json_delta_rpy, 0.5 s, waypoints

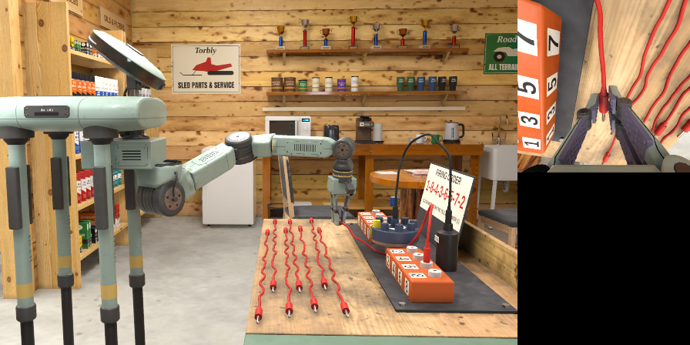R 791 199 71, -4 12 -99, -97 -25 0, 15. Base. Camera 563 -1467 432, -3 99 -12, 100 3 0

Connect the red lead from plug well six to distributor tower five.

{"arm": {"position": {"x": 16.1, "y": -14.3, "z": 53.7}, "rotation": {"roll": -35.4, "pitch": -8.1, "yaw": -8.5}, "grip": 0.00}}
